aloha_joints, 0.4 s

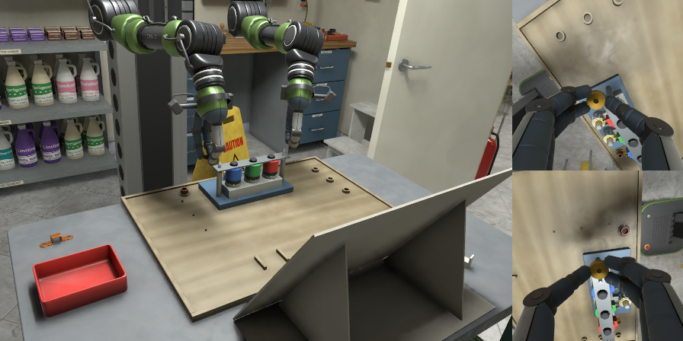R joints -13 16 82 -10 -61 -163, 614 -116 135, -4 0 -100, -100 4 4, 15, tips 0 -16 145, 12 16 146, -12 15 146. L joints -8 13 84 19 -61 151, 603 116 127, 0 0 -100, 83 -55 0, 15, tips 0 17 144, 12 -16 147, -12 -16 146. Torso joints 842. Base. Camera 1354 -480 523, -74 49 -45, 52 85 7
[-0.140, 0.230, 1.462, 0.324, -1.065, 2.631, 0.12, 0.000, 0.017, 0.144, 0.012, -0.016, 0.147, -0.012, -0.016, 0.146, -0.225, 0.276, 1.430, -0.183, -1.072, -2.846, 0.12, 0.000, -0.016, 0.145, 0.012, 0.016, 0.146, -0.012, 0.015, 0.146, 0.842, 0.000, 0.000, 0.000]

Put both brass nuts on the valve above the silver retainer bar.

[-0.222, 0.269, 1.502, 0.168, -1.091, 2.887, 0.01, 0.000, 0.008, 0.141, 0.012, -0.006, 0.144, -0.012, -0.009, 0.143, -0.277, 0.302, 1.470, -0.179, -1.147, -2.854, 0.01, 0.000, -0.006, 0.141, 0.012, 0.008, 0.144, -0.012, 0.008, 0.144, 0.842, 0.000, 0.000, 0.000]
